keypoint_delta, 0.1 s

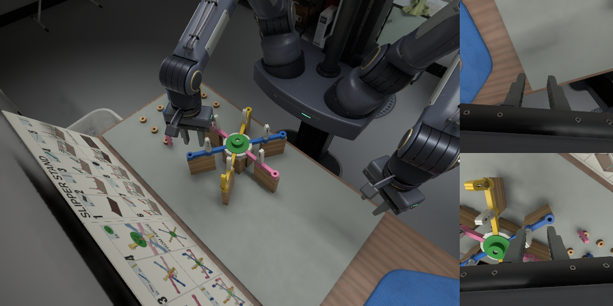R -109 599 450, 0 100 0, -98 0 18, 32. L 327 608 265, 0 100 0, -37 0 93, 32. Base. Camera 817, -2 83 56, 100 2 0

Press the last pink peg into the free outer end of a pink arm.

R459526547501499501500499497 B500500500
